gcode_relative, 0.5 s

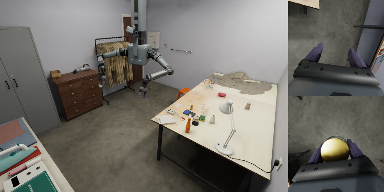R 490 -351 359, 29 -9 -95, -25 -97 1, 70. L 439 239 264, 48 -1 -88, 81 -36 45, 82. Base. Camera 1927 901 1125, -82 -35 -46, -39 92 1

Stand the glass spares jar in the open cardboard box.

T1 G91 G1 X0.0 Y0.0 Z0.0 A0.0 B0.0 C0.0 S60.5
M100 (base) -24.9 -123.2 -2.9
